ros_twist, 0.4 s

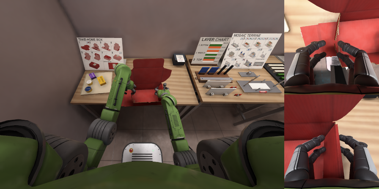R 575 -160 54, 80 1 -60, 3 -100 2, 34, tips 19 -25 147, 18 25 147, -18 25 147, -18 -25 146. L 522 102 110, 17 -1 -99, -6 -100 0, 30, tips 18 23 147, 18 -23 146, -18 -23 146, -18 23 147. Base. Head 0 57. Camera 102 0 721, 54 0 -84, 0 -100 0

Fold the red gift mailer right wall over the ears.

right_twist: {linear: {x: -0.001, y: 0.000, z: -0.046}, angular: {x: 0.00, y: 0.00, z: 0.00}}
right_gripper: {position: 0.034}
right_thumb: {thumb_x: 0.000, thumb_y: 0.000, thumb_z: 0.000}
right_index: {index_x: 0.000, index_y: 0.000, index_z: 0.000}
right_middle: {middle_x: 0.000, middle_y: 0.000, middle_z: 0.000}
right_ring: {ring_x: 0.000, ring_y: -0.001, ring_z: 0.003}
left_twist: {linear: {x: 0.000, y: 0.000, z: 0.000}, angular: {x: 0.00, y: 0.00, z: 0.00}}
left_gripper: {position: 0.030}
left_thumb: {thumb_x: 0.000, thumb_y: 0.000, thumb_z: 0.000}
left_index: {index_x: 0.000, index_y: 0.000, index_z: 0.000}
left_middle: {middle_x: 0.000, middle_y: 0.000, middle_z: 0.000}
left_ring: {ring_x: 0.000, ring_y: 0.000, ring_z: 0.000}
cmd_vel: {linear: {x: 0.000, y: 0.000}, angular: {z: 0.000}}
head: {pan: 0.00, tilt: 0.00}
